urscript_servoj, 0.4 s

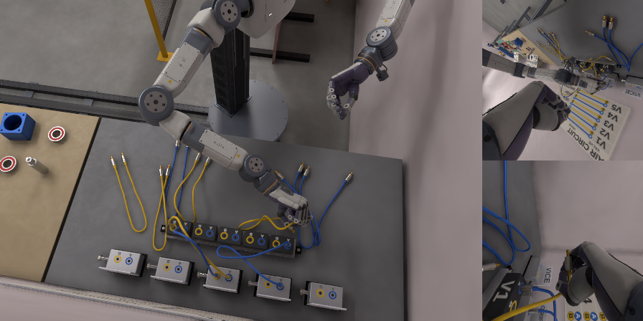R joints 43 80 -60 96 -12 -19 42, 631 -532 138, 65 -55 -52, 74 61 28, 0, tips 18 40 104, 19 52 106, 6 46 62, -10 44 55, -22 42 51. L joints 101 10 -99 86 -22 18 5, 539 -250 332, 54 -84 4, 72 48 50, 0, tips 14 -46 122, 22 -51 126, 4 -49 125, -13 -51 122, -28 -53 109. Torso joints 709. Base. Camera 658 -797 1184, -26 29 -92, 76 65 -1
servoj([0.7464, 1.4017, -1.0479, 1.6764, -0.2083, -0.3263, 0.7252]) # right
rq_move(255) # right
set_thumb([0.018, 0.040, 0.104]) # right
set_index([0.019, 0.052, 0.106]) # right
set_middle([0.006, 0.046, 0.062]) # right
set_ring([-0.010, 0.044, 0.055]) # right
set_little([-0.022, 0.042, 0.051]) # right
servoj([1.7675, 0.1711, -1.7314, 1.5085, -0.3893, 0.3097, 0.0824]) # left
rq_move(255) # left
set_thumb([0.014, -0.046, 0.122]) # left
set_index([0.022, -0.051, 0.126]) # left
set_middle([0.004, -0.049, 0.125]) # left
set_ring([-0.013, -0.051, 0.122]) # left
set_little([-0.028, -0.053, 0.109]) # left
set_torso([0.709])
set_base([0.000, 0.000, 0.0000])

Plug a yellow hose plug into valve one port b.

servoj([0.4464, 1.4556, -0.7728, 1.6171, -0.7548, -0.1191, 1.0381]) # right
set_thumb([0.019, 0.050, 0.100]) # right
set_index([0.021, 0.042, 0.101]) # right
set_middle([0.007, 0.045, 0.063]) # right
set_ring([-0.011, 0.044, 0.055]) # right
set_little([-0.021, 0.042, 0.051]) # right
rq_move(254) # left
set_thumb([0.019, -0.068, 0.111]) # left
set_index([0.019, -0.035, 0.119]) # left
set_middle([0.005, -0.044, 0.122]) # left
set_ring([-0.013, -0.052, 0.122]) # left
set_little([-0.027, -0.053, 0.109]) # left
set_base([0.000, 0.000, -0.0002])
